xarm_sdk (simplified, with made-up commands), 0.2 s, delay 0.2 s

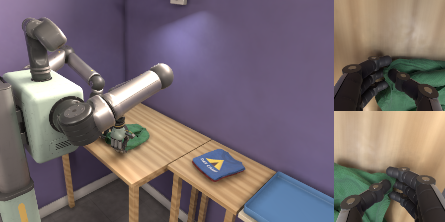R 397 7 32, 13 2 -99, -96 -26 -13, 0, tips 0 -6 142, 23 4 144, 0 11 147, -23 6 145. L 400 189 32, 12 0 -99, 99 -3 12, 1, tips 0 7 142, 23 -6 144, 0 -12 146, -23 -7 144. Base. Camera -242 -913 788, 65 63 -43, 72 -70 6
right.set_servo_cartesian([396.6, 6.9, 32.1, -172.5, -0.6, -74.8])
right.set_gripper_position(0)
right.move_thumb(0.0, -6.4, 141.8)
right.move_index(23.0, 4.4, 144.0)
right.move_middle(0.0, 11.2, 146.5)
right.move_ring(-23.0, 5.9, 144.7)
left.set_servo_cartesian([400.1, 189.1, 31.9, 172.9, -0.3, 88.3])
left.set_gripper_position(7)
left.move_thumb(0.0, 6.5, 141.6)
left.move_index(23.0, -5.8, 144.5)
left.move_middle(0.0, -12.2, 146.4)
left.move_ring(-23.0, -7.2, 144.3)
base.move(0.0, 0.0, 0.0)

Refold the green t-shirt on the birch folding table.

right.set_servo_cartesian([405.7, 6.9, 72.3, -171.5, -1.5, -80.4])
right.move_thumb(0.0, 0.0, 139.0)
right.move_index(23.0, 3.9, 143.8)
right.move_middle(0.0, 3.2, 143.5)
right.move_ring(-23.0, 5.2, 144.5)
left.set_servo_cartesian([407.8, 189.2, 71.8, 172.1, -0.5, 89.3])
left.set_gripper_position(0)
left.move_thumb(0.0, 0.5, 139.6)
left.move_index(23.0, -5.4, 144.5)
left.move_middle(0.0, -4.1, 144.6)
left.move_ring(-23.0, -5.2, 144.3)
base.move(-0.2, 0.0, 0.0)
